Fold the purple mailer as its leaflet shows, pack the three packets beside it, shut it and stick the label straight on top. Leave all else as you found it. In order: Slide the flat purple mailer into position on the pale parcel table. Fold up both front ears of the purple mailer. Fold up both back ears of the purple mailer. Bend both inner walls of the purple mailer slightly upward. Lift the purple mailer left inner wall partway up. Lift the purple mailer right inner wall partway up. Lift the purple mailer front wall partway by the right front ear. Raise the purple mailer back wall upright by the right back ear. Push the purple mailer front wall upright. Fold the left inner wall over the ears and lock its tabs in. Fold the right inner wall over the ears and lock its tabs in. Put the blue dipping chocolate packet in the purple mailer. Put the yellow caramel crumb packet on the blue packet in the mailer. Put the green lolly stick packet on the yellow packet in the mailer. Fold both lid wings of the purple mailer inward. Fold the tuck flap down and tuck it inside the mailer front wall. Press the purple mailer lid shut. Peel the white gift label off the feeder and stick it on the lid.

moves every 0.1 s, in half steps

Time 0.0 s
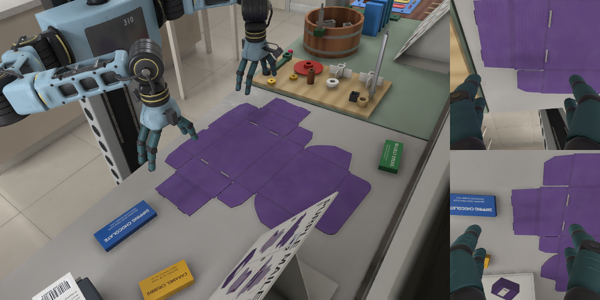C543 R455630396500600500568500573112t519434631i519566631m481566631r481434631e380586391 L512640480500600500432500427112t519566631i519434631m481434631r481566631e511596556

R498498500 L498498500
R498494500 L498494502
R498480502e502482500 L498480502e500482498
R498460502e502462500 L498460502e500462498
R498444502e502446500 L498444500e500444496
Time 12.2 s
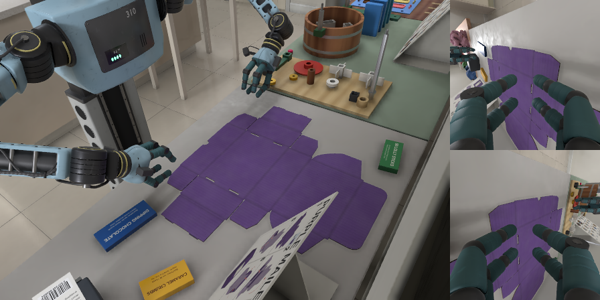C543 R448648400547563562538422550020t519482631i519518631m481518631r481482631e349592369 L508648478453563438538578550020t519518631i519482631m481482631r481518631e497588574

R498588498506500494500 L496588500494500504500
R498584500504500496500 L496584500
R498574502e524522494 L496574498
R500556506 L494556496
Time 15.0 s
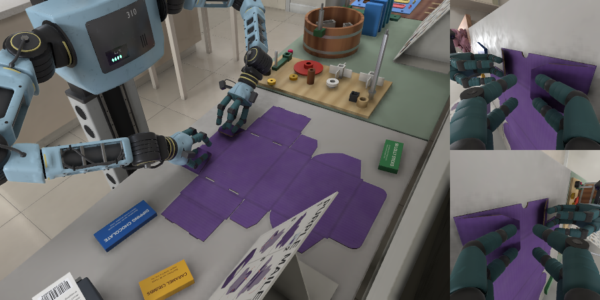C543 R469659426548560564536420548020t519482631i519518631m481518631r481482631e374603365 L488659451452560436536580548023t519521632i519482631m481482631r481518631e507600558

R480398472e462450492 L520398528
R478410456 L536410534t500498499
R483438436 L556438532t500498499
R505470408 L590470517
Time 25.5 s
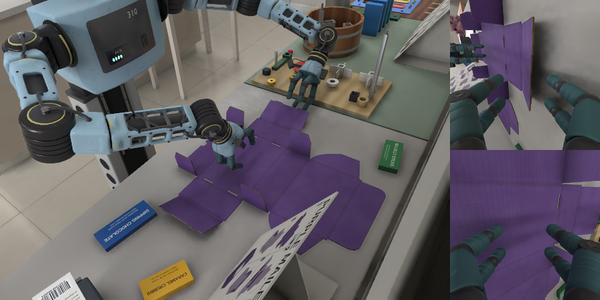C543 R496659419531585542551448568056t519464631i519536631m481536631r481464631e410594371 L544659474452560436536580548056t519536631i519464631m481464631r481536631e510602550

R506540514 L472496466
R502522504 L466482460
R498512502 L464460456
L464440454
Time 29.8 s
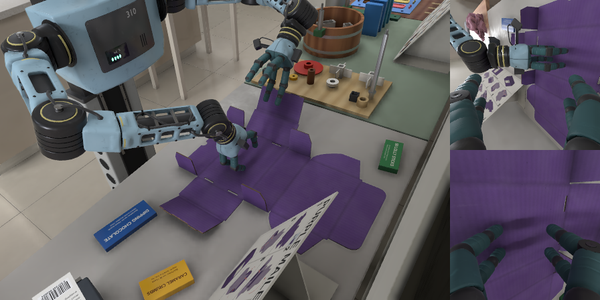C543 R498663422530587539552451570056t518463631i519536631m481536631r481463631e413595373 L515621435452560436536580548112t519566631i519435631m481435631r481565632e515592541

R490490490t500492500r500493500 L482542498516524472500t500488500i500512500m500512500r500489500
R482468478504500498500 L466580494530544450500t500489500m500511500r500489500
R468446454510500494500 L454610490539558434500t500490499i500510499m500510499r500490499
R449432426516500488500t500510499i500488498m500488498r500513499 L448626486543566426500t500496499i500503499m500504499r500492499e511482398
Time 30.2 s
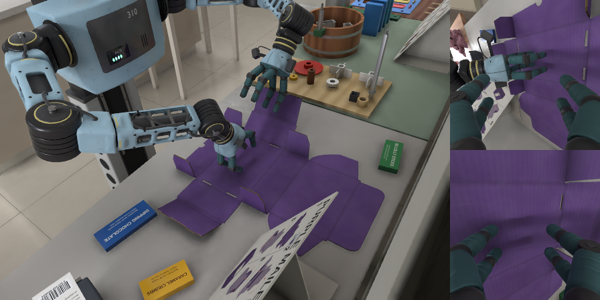C543 R497660419530586540552450569063t518456632i519536631m481536631r481458632e409594371 L511631434456576453560565548089t519552631i519447631m481447631r481553632e516591534

R427430391520500484500t500524496i500472493m500472493r500532493 L448632478545566424500t500496500i500504500m500504500r500497500
R411438363522500482500t500503500i500502500m500502500r500504500e362500457 L452634470545568424500m500503500r500499500
R401454345524500482500t500496500e356506469 L460630466543566424500t500492501i500512501m500512501r500491501
R397470337526500480500t500492501r500487502e364512483 L468622468539558432500t500499500i500501500m500502500r500499500
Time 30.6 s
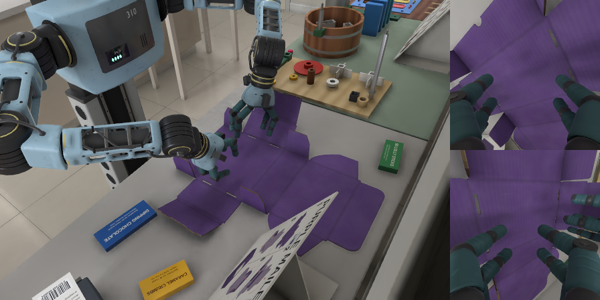C543 R485650400538578549547438563046t518466631i519528630m481529630r481470631e389594364 L504653431480597487593523530079t519547631i519452632m481453631r481548632e516589514

R397484337528500480500e382514495 L480602480526540452500i500500499m500499500
R399492343528500480500e412514501 L488582490i500497499r500503499
R409500363526498482500 L496560500
R425514391520500484500 L498542504t500501500
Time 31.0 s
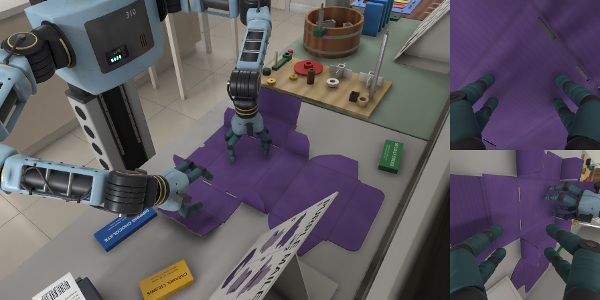C543 R469648375545566560540425552055t518464631i519535631m481536631r481464631e372596363 L502668428500600500599500514079t519547631i519452631m481453631r481548631e513592502

R447540426 L500526504
R470560458506500494500
R494568488 Lm500499500
R512554512
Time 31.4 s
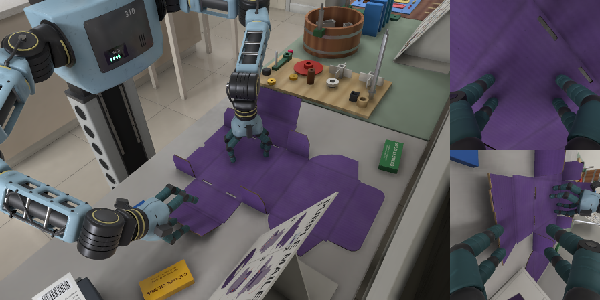C543 R462655366548560564536420548055t518464631i519535631m481536631r481463631e371600364 L502668428500600500599500514079t519548631i519453631m481453631r481549631e513592501

R526526532 Lm500498500r500499500
R536494548 Li500499501
R540460554r500511500e508486496 Li500498501m500497501
R540438558r500518501
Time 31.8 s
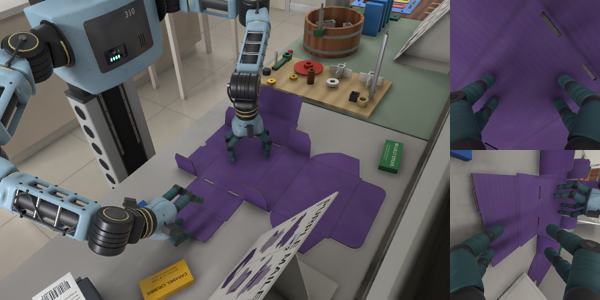C543 R466656370548562562537421549055t518464631i519535631m481536631r481446629e372600364 L502668429500600500599500514081t519551631i519453631m481453631r481550631e513592502

R542430562r500525501 Lt499497501m500497501r500497501
R549430570r500530501 Lt499496501i500497501m500496501
R555432578r500532500 Lr500496501
R561436584r500527499 Lt499495501
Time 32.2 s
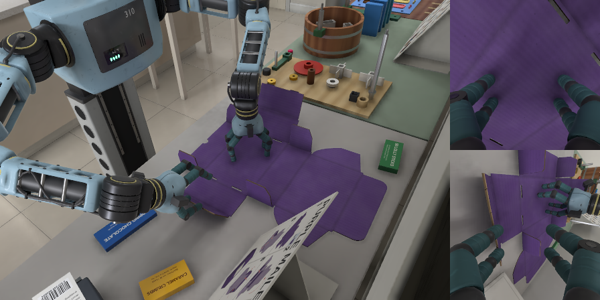C543 R472645379548562562537422550055t518464631i519535631m481536631r481468630e374597363 L502668429500600500599501513082t519550631i519452631m481452631r481550631e513593502

R563438582r500510500 Lt500497501i500502501m500502501r500495501
R561444584r500493501e544484498 Lt500494500i500511500m500511500r500490500
R565460589r500487502e554486500 Lt500490500i500519499m500519499r500483500
R569476593r500488501 Lt500487500i500522499m500522499r500480500
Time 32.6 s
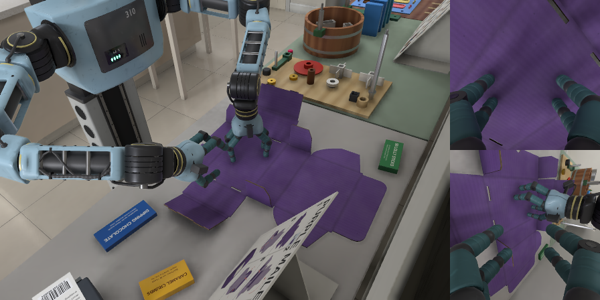C543 R482636392548561564536420549055t518464631i519535631m481536631r481471631e380595363 L502668428500600500599500513078t519548631i519453631m481454631r481546631e513593501

R567490585 Li500516500m500516500r500485500
R555486572 Lt500496501i500507501m500506501r500493501
R536464548 Lt500501501i500500501m500499501r500499501
R516438524 Lt500503500i500498500m500497500r500502500
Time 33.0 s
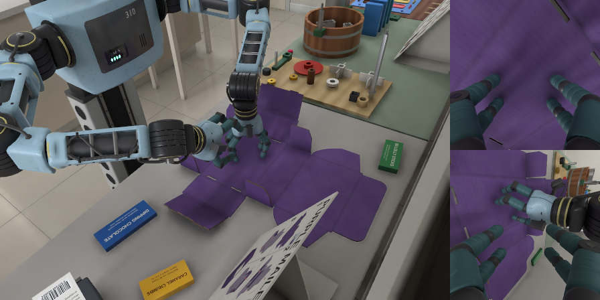C543 R491634404548560564536420548055t518464631i519535631m481536631r481465631e389594364 L502668428500600499599500514065t519541631i519460631m481461631r481539631e513592501

R504418506e500464496 Lt500504500i500497500m500496500r500504500
R498420496 Li500496500m500495500r500505500
R498444496 Lt500505500i500495501m500494501
R500470498 Lm500493501r500506500
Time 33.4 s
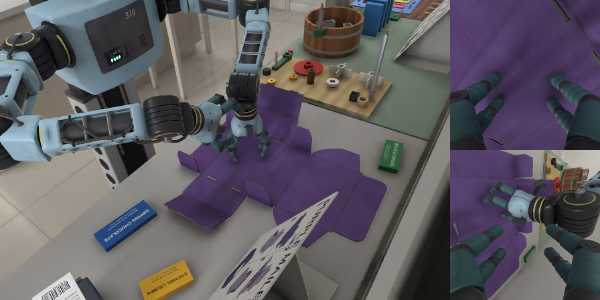C543 R491622404548560563536420548055t518464631i519535631m481536631r481465631e389589363 L502668428500600500599500514065t519541631i519460631m481461631r481540631e513593501

hold
Lt500504500i500494500m500493500
Lr500507500
Lm500493500
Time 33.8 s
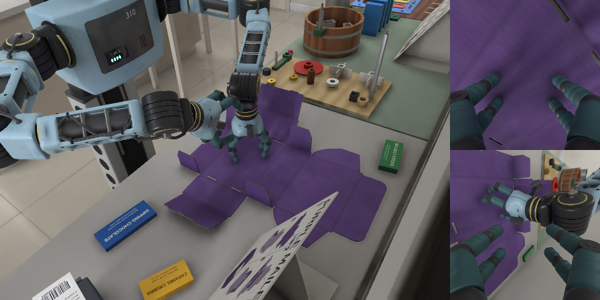C543 R491620404548560564536420548055t518464631i519535631m481536631r481465631e389589363 L502668428500600500599500514068t519543631i519459631m481460631r481543631e513593501

hold
R502502500
R504502500
hold
R504502500
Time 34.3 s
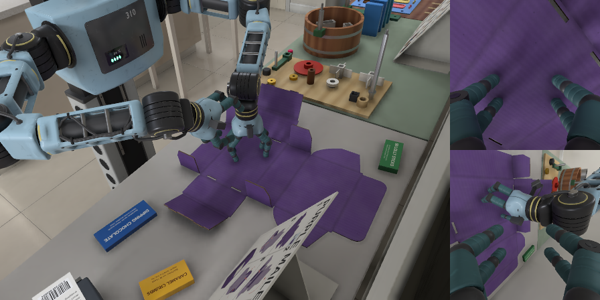C543 R491620404548560564536420548055t518464631i519535631m481536631r481465631e389589363 L502668428500600500599500514068t519543631i519459631m481460631r481546631e513593501

hold
hold
hold
R484518474500498500500
R464534448
